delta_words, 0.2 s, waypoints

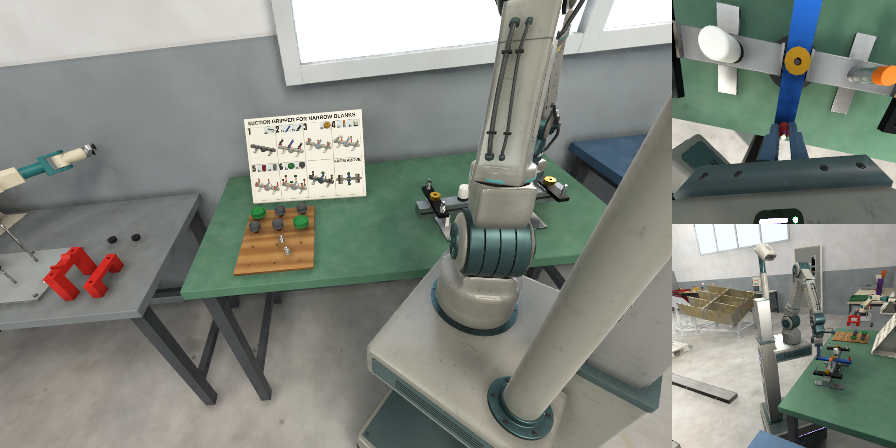R 417 527 683, 0 100 0, 94 0 35, 13. Base. Camera 1451, -6 63 77, 100 9 0

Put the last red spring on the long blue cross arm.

R right 0 open 16 B500500500
